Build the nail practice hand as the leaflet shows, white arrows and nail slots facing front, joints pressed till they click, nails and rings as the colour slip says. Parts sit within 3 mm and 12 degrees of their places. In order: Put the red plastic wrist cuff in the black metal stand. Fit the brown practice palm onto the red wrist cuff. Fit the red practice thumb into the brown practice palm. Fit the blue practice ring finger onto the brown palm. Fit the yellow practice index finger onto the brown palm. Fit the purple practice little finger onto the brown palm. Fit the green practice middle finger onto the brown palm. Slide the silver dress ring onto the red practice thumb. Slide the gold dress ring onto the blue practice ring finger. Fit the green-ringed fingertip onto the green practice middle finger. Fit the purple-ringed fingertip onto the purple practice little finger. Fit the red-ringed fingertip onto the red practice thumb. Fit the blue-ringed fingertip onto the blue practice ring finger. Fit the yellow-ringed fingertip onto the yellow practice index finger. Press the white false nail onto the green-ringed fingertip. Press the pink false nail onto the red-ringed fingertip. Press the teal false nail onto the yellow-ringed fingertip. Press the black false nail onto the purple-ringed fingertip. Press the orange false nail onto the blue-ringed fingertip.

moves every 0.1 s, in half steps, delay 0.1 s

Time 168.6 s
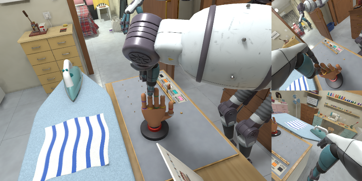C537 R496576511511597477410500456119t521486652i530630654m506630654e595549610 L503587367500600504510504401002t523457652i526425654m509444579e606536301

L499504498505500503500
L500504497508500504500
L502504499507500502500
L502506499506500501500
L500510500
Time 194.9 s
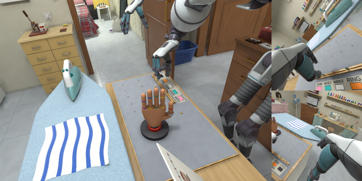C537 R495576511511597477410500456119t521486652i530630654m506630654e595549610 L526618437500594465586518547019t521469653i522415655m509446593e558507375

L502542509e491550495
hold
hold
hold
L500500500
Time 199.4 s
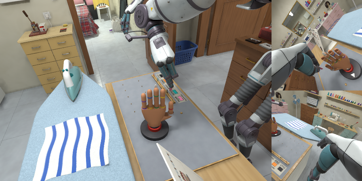C537 R496576511511597477410500456119t521486652i530630654m506630654e595548610 L523587371531594488484518597000t522450653i525434655m509445578e579491339

L499528498500500500500
L498510504
hold
hold
L502500499
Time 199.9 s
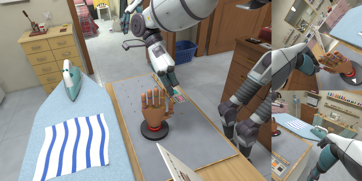C537 R495576511511597477410500456119t521486652i530630654m506630654e595549610 L522592370531594489482518597000t522450653i525434655m509445578e578493339

hold
L499502498499500498500
L496502495499498496500
L496510495
L497518497
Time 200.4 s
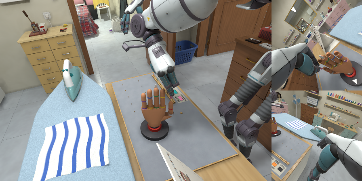C537 R495577511511597477410500456119t521486652i530630654m506630654e595549610 L522592369533594489482518597000t522450653i525434655m509445578e578494339

L500524497
L499520496
L502516496
L502512499
L502512499
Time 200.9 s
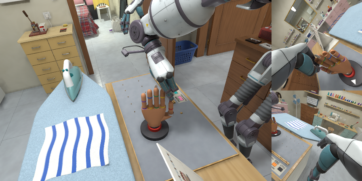C537 R495577510512597477410500456119t521486652i530630654m506630654e595549610 L522597368533594489482518597000t522450653i525434655m509445578e577497339

L500512500
L500510500e498498504
hold
hold
hold
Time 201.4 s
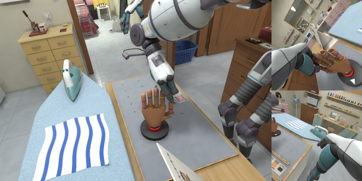C537 R495576511511597477410500456119t521486652i530630654m506630654e595548610 L522599368533594489482518597000t521450653i525434655m509445578e576497340

hold
Lt502495498i501505498
Lt500499500i500501500
Lt500501500i500499500
hold
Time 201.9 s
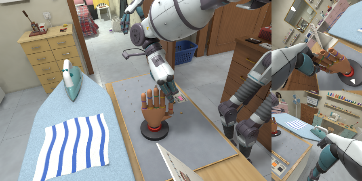C537 R495577511512597477410500456119t521486652i530630654m506630654e595548610 L522599368533594489482518597000t521451653i525433655m509445578e576497339

Lt500501500i500499500
Lt500501500i500499500
Lt500505500i499495500m500500501
Lt500509500i498491499m500501507
Li498491500m500502509
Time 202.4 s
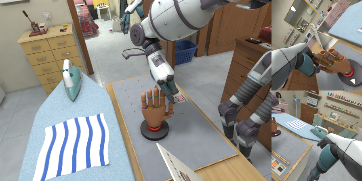C537 R495577511512597477410500456119t521486652i530630654m506630654e595548610 L522599368533594489482518597000t521455653i525430655m509445579e576497339

Lm500501509
Lm500499505
Lm500499504
L500490500
L500470500m500500503
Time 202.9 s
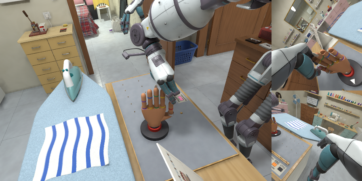C537 R495577511512597477410500456119t521486652i530630654m506630654e595548610 L522599368533594489482518597007t521461653i523422655m509445590e576497339

L499446511500506500500
L501428530500514500500
L502440558500524500500e500458528
L499470587500536500500e484470547
L499508602499542498500t500504500i500497500e470488558
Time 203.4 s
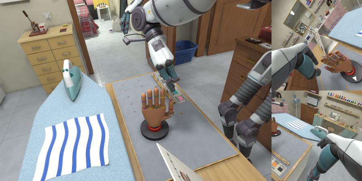C537 R496576510512597477410500456119t521486652i530630654m506630654e595549610 L522586376531594485493518598007t521462653i523422655m509445592e577488344

L497528606500544500500t500507500i499493499e466498562
L499542602500544500500t500507500e465508561
L501546601500544500500i499495500e465514561
L502544600501542502500e466516562
L502546600503542500500e469516562
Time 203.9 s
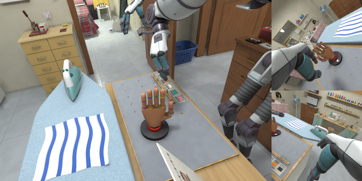C537 R495577510512597477410500456119t521486652i530630654m506630654e595549610 L522594402524593473532519593018t521469653i523415655m509445592e568490360

L501548601503542500500e470518564
L499548599501544502500e471520563
L499546599501544502500e475520560
L501546598503542500500e477518563
L502550597503542500500e477526566
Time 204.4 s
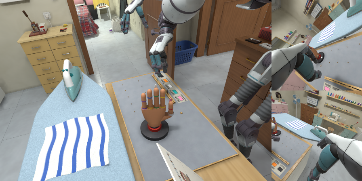C537 R495576511512597477410500456119t521486652i530630654m506630654e595549610 L522606427512593466564518574019t521469653i522414655m509445592e561496378

L500542597503542503500e480524561
L503550594503542500500e478556539
L500552588503540500500e476584518
L498550567501530502500e479596499
L500554534501516502500e484594487
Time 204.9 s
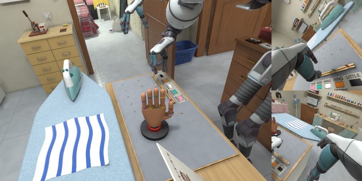C537 R495576511511597477410500456119t521486652i530630654m506630654e595548610 L522618451500594465587518547019t521469653i522414655m509445592e556510388

L499540511501506502500e492568481
Le497536484
hold
hold
hold
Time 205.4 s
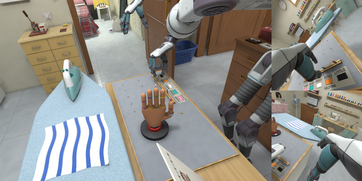C537 R495577510512597477410500456119t521486652i530630654m506630654e595548610 L522625454498594465589518543019t521469653i522414655m509445592e554520386

L494514499503500500500
L490526500504500502500
L493534501
L497532500501500502500t500499500i500502500
L500520500t500495500i500505500
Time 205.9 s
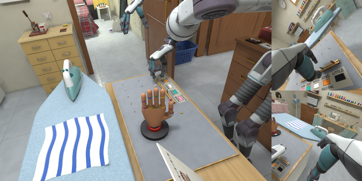C537 R495577510512597477410500456119t521486652i530630654m506630654e595548610 L521630454498594467588518543019t521469653i522414655m509445592e554524386

Le500500503
Lt500496500i501505500
Lt500497500i501505500
L500502500t500497500i501505500
Lt500497500i500505500
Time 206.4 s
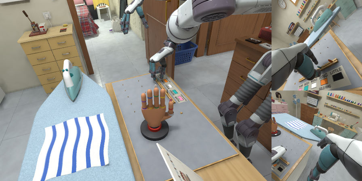C537 R495576511511597477410500456119t521486652i530630654m506630654e595548610 L521631454497594467588518543009t521463653i524422655m509445592e554524386

Lt500496500i500505500
Lt500496500i500505500
Lt500496500i501505500
Lt500496500i501505500
Lt500496500i501505500
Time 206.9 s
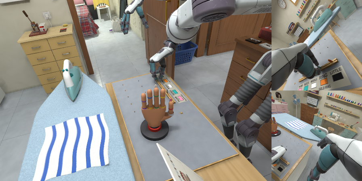C537 R495577511512597477410500456119t521486652i530630654m506630654e595548610 L521632454497594467588518543000t522458653i524429655m509445592e554525386

Lt500496500i501505500
Lt500496500i500504500
L500498500t500496500
L500484500t499500500
L500468497t500496498i501506498
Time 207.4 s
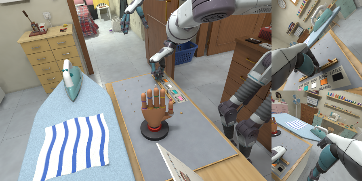C537 R495577511512597477410500456119t521486652i530630654m506630654e595548610 L521631454497594467588518543000t522454653i525435655m509445592e554524386

L498448488500496500500t501492497i502509497m500500496e506464485
L498434473500488500500t502487496i502511496e508458475
L495430447500474500500i501508497m500500496e512460459
L493436420500462500500m500500496e517466442
L489438402500456500500t502487496m500500496e520470434
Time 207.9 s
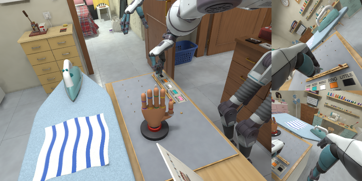C537 R496576511511597477410500456119t521486652i530630654m506630654e595548610 L521617447501594467582518554000t521455653i526439654m509445588e557515377

L491444398499454498500m500500496e520480434
L491444398497454497500e523458447
L489442400497454497500i501506498m500500496e527440457
L491440401499454498500e530440457
L494442401499454498500m500500496e532434463
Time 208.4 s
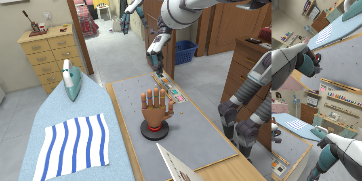C537 R495577510511597477410500456119t521486652i530630654m506630654e595549610 L518602422514595470555518581000t521455653i526439654m509445582e563504362

Re500500500 L493442397499454498500e535422473
L491440398499454498500e537418482
L491440398499454498500e538420487
L491442398499454498500e536444475
L491440398499454498500e532470463
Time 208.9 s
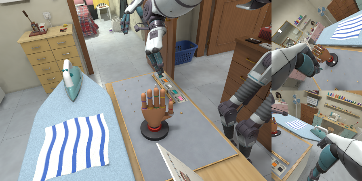C537 R495576510511597477410500456119t521486652i530630654m506630654e595548610 L517587396524594478519517597000t521455653i526438654m509445579e573485355

L493446397497454497500e528490456
L491444398499456498500e526490460
L493454407499460498500
L496484436499472498500
L498516466497484500500
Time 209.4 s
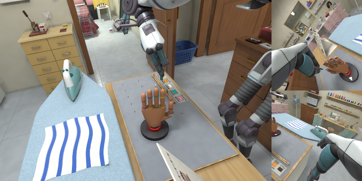C537 R495576510511597477410500456119t521486652i530630654m506630654e595549610 L515574372532594489482517597000t521454653i526438654m509445579e579484345

L498524488
hold
hold
hold
Lt503486496i501506498m500499500
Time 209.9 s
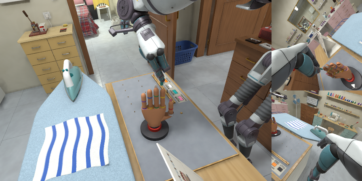C537 R495577511512597477410500456119t521486652i530630654m506630654e595549610 L514577370532594489478518596000t521454653i526438654m509445579e578486344

hold
L499502498503498500500
L501502494507496499500
L502502490510494502500
L503502487510492502500
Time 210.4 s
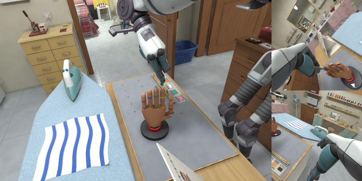C537 R495577511512597477410500456119t521486652i530630654m506630654e595549610 L514577369532594493476516596000t521453653i525437654m509444579e579486342

L502508490510494502500
L501518494
L500524497
L499520498
L500516497
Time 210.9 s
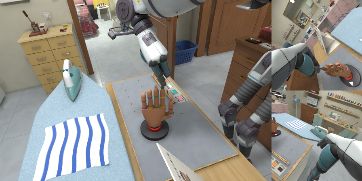C537 R495577511512597477410500456119t521486652i530630654m506630654e595549610 L515581367531595499473510596000t521453653i525437654m509444579e580489339

L500512497e498498504
L502512499e498498504
L498512501
L500512500
L500506500
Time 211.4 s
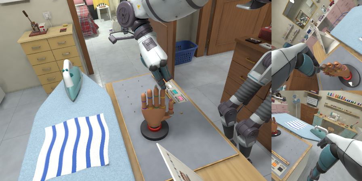C537 R496576511511597477410500456119t521486652i530630654m506630654e595549610 L515584367531595499473510596000t521453653i525437654m509444579e579490340

hold
hold
hold
hold
hold
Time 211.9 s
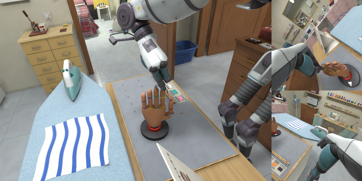C537 R495576511512597477410500456119t521486652i530630654m506630654e595549610 L515584367531595499473510596000t521453653i525437654m509444579e579490340

hold
hold
Lt502493498i500503499
Lt500499500i500499500
Lt500501500
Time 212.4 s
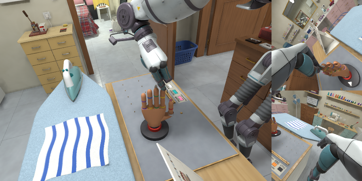C537 R495577511512597477410500456119t521486652i530630654m506630654e595549610 L515584367531595499473510596000t521454653i525437655m509444579e579490340

hold
Lt500500499i499498501
Lt500500499i499496501
Lt501503499i499492501m500500501
Lt501508500i498486500m500501506
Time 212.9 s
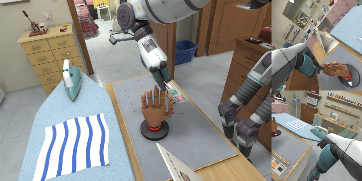C537 R495577511512597477410500456119t521486652i530630654m506630654e595549610 L515584367531595499473510596000t521457653i525434655m509444579e579490340

Lt500510501i498485500m500502509
Lt500506501i499491500m500501509
Lt500502500m500499505
Lt500499500m500500503
L501488502t500498500m500500503
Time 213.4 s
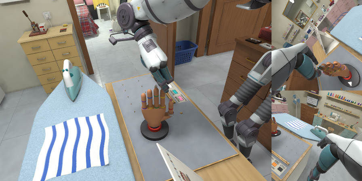C537 R495577511512597477410500456119t521486652i530630654m506630654e595549610 L515584367531595499473510596011t521465653i523421655m509445590e579490340

L501468502t500497500
L504454517500510500500m500500502
L511458548499532498500
L520484577496550498500
L525520593496560501500e491476533
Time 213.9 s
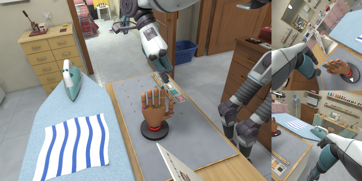C537 R495576510512597477410500456119t521486652i530630654m506630654e595548610 L517577375531595491492512599008t521462653i523421655m509446592e581484342

L525550596496562501500t500503500i500497500e481490539
L523564590497562500500t500507500i499494500e477502538
L522572583498558501500i499494500e473514536
L522574580498556501500e471516540
L522574580500554503500e470516543
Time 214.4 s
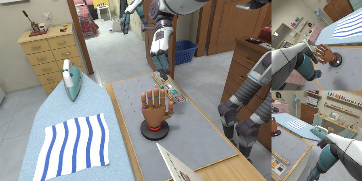C537 R495576510512597477410500456119t521486652i530630654m506630654e595549610 L523592397521594474543515589017t521469653i523415655m509446593e574484353

L525578580500554503500
L524578579500554503500e466550525
L524576579500554503500e465574508
Re500496500 L523578575501552502500e466594500
L521576569501550502500e471604496
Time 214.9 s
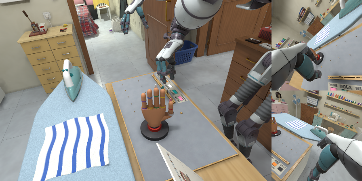C537 R495576511511597477410500456119t521486652i530630654m506630654e595548610 L529611417505594466579517558018t521469653i523415655m509446593e566498360

L517576551501538502500e476600494
L507560528501520504500e485570497
L502540509
L501524502501502502500
hold
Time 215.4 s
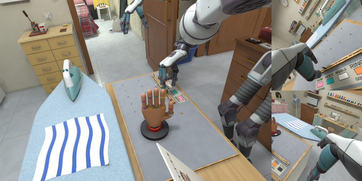C537 R495577511512597477410500456119t521486652i530630654m506630654e595548610 L531625425498594465588518543018t521469653i523415655m509446593e562514360

hold
hold
L494512499
L490524500e498536491
L492532499501498502500e499558483
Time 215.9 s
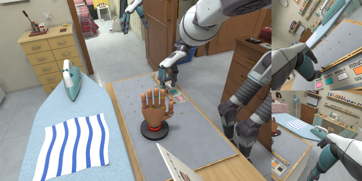C537 R496576511511597477410500456119t521486652i530630654m506630654e595548610 L530627425497594465589518543018t521469653i523415655m509446593e561516359

L496532498t500497500i500503500e500554484
L500522497t500494500i501506500e499528496
Lt500494500i501506500
Lt500495500i501506500
Lt500496500i501506500
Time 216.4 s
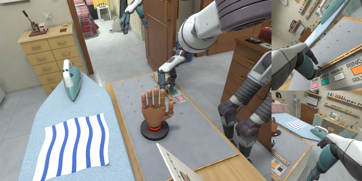C537 R495576511511597477410500456119t521486652i530630654m506630654e595548610 L530631424497594466588519544008t521463653i524421655m509446593e561523358

Lt500496500i501506500
Lt500496500i501506500
Lt500496500i500506500
Lt500495500i500506500
Lt500495500i501506500
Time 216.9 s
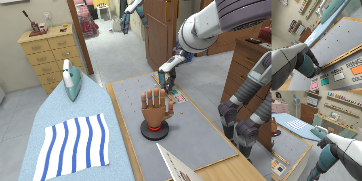C537 R495577510512597477410500456119t521486652i530630654m506630654e595548610 L530631424497594466588519544000t522457653i524431656m509446593e561523358

Lt500495500i501505500
Lt500495500
L500498500t500499500
L500486500t500496498i501506498m500500499
L500470500t500492497i501511497m500500496
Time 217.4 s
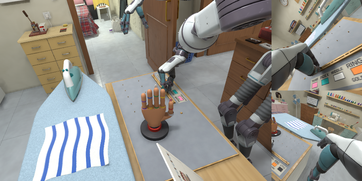C537 R495577511512597477410500456119t521486652i530630654m506630654e595548610 L530630424497594466588518544000t522453653i525434655m509446592e561523357

L495450494500496500500t501488496i502513496
L490438485500490500500m500500496e513460481
L478430461500474500500m500500496e516458476
L464428441499460498500m500500496e518466472
L457432429500452497500m500500496e519452479
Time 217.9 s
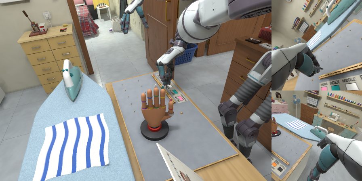C537 R496577511512597477410500456119t521486652i530630654m506630654e595548610 L526615418502594466580519557000t521452653i526436655m509446586e565514352

L453430425499450498500e519434489
L455432423499450498500m500500496e518426500
L456432425499450498500e517434504
L453432425500448500500e513448500
L453432422497448500500t502488496m500499498e515446508
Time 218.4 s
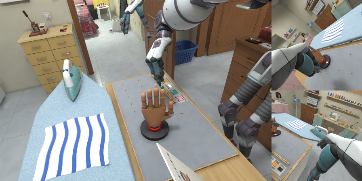C537 R496577511512597477410500456119t521486652i530630654m506630654e595548610 L514598399517594471548518586000t521452653i526436655m509446581e570498350

L452434420499450498500e514454507
L455432423500450500500
L456434422500450500500e507486496
L456434422497450500500e503474516
L455444423497450500500e496480524
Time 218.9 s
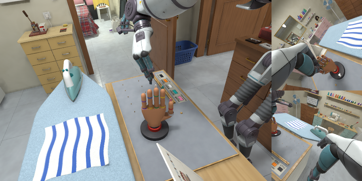C537 R495576510511597477410500456119t521486652i530630654m506630654e595548610 L503580379528594482505517598000t521452653i526436655m509445579e572490351

L461464431499454498500e492504515
L474500454499472498500e488520507
L488528479498488501500
L497530497
hold
